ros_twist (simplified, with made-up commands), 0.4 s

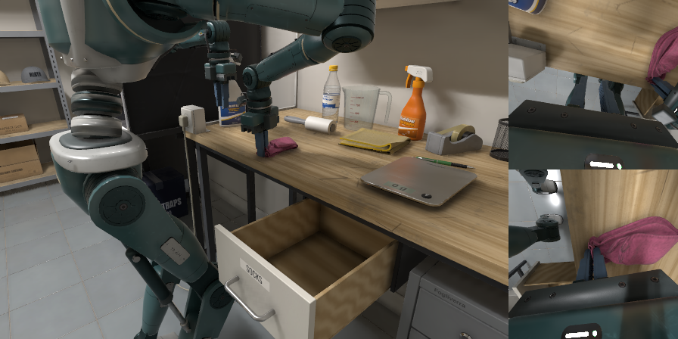R 339 -108 815, 8 3 -100, 97 21 9, 4. L 341 96 926, 1 0 -100, 1 -100 0, 24. Base. Camera -185 -761 1105, 56 74 -38, 79 -61 -3

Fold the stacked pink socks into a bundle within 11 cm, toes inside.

right_twist: {linear: {x: 0.036, y: 0.002, z: 0.076}, angular: {x: -0.02, y: 0.16, z: -0.13}}
right_gripper: {position: 0.000}
left_twist: {linear: {x: 0.000, y: 0.000, z: 0.000}, angular: {x: 0.00, y: 0.00, z: 0.00}}
left_gripper: {position: 0.024}
cmd_vel: {linear: {x: 0.000, y: 0.000}, angular: {z: 0.000}}
